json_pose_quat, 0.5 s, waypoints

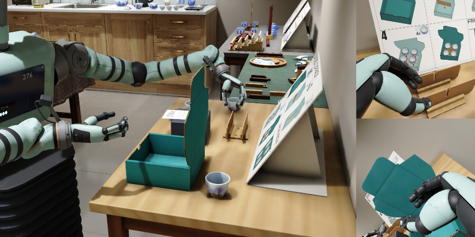R 422 45 180, 13 98 13, 97 -10 -23, 26, tips 12 20 104, 18 59 105, 4 59 105. L 525 524 84, 16 -65 -74, -97 -23 0, 26, tips 13 -20 104, 18 -58 105, 4 -58 105. Base. Camera 973 -633 521, -46 81 -37, 87 49 -1
{"right": {"position": [0.422, 0.045, 0.180], "rotation": [0.556, -0.544, -0.375, -0.505], "gripper": 0.026, "thumb": [0.012, 0.020, 0.104], "index": [0.018, 0.059, 0.105], "middle": [0.004, 0.059, 0.105]}, "left": {"position": [0.525, 0.524, 0.084], "rotation": [0.222, 0.733, -0.578, 0.282], "gripper": 0.026, "thumb": [0.013, -0.020, 0.104], "index": [0.018, -0.058, 0.105], "middle": [0.004, -0.058, 0.105]}, "base": [0.000, 0.000, 0.000]}

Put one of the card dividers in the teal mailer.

{"right": {"position": [0.419, 0.048, 0.172], "rotation": [0.603, -0.529, -0.357, -0.479], "index": [0.018, 0.059, 0.104], "middle": [0.004, 0.058, 0.105]}, "left": {"index": [0.018, -0.059, 0.105], "middle": [0.004, -0.059, 0.106]}}
